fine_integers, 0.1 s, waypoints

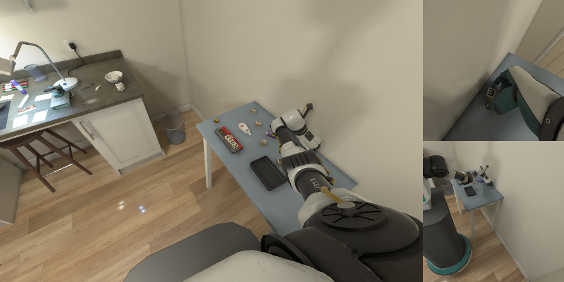R 351 -689 865, 13 -38 -91, -94 -33 1, 23, tips 15 20 124, 15 73 126, 6 43 74, -10 40 66, -21 39 60. Base. Head -23 50. Camera 65 -36 1519, 59 -25 -77, -39 -92 0
35062,-68880,86527,23279,-16535,4885,2271,1483,2043,12435,1506,7298,12558,637,4330,7408,-971,3973,6640,-2144,3923,5973,0,0,0,-4007,8675

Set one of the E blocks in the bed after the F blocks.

35101,-68879,86517,23278,-16537,4885,1289,1488,2714,12436,1510,6489,12566,633,4342,7390,-984,3985,6499,-2089,3913,5881,15,9,3,-3859,8675
